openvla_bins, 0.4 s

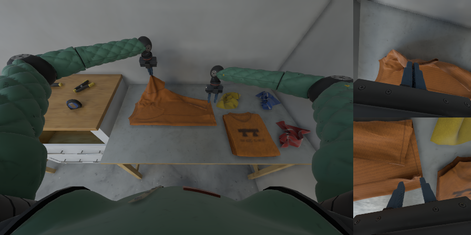R 267 -124 892, 0 84 55, 100 0 0, 36. L -192 -333 882, 0 47 88, 100 0 0, 4. Base. Head 0 53. Camera 1551, 0 -60 -80

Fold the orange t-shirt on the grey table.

128 128 129 128 128 128 84 126 171 99 163 128 128 12 128 128 128 128 128
